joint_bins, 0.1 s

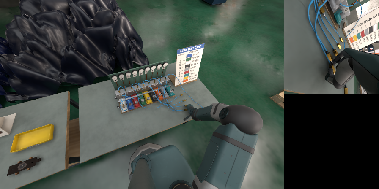R joints -42 59 105 -23 -41, 487 370 798, 37 -19 -91, 28 96 -8, 1, tips 19 35 105, 19 59 105, 7 43 68. Torso joints 708. Base. Head 70 60. Camera -38 235 1643, 17 47 -87, 94 -34 0

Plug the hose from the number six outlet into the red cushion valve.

128 125 130 129 128 0 128 128 128 128 128 128 128 128 126 128 128 128 128 128 128
